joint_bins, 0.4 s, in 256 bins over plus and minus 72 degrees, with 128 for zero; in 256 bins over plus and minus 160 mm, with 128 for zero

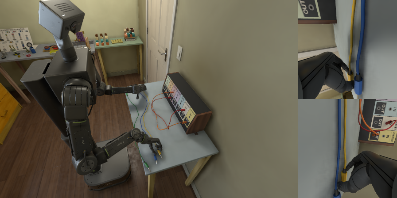R joints -15 29 -21 108 -36 -54 12, 421 -319 12, 26 -72 -64, 94 34 0, 21, tips 15 15 105, 13 61 105, 5 36 63, -8 34 55, -18 33 50. L joints 1 7 -11 90 -49 -67 13, 471 327 12, -9 76 -64, -99 -12 0, 14, tips 13 -21 105, 13 -58 105, 5 -37 62, -8 -34 55, -18 -33 50. Torso joints 812. Base. Camera 238 -688 851, 21 70 -68, 96 -28 1

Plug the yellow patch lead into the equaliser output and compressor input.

128 128 128 128 128 128 128 35 125 133 128 128 123 128 128 128 128 128 128 128 128 128 128 128 128 128 128 128 128 128 13 128 122 128 128 134 128 128 128 128 128 128 128 128 128 128 128 128 128 128
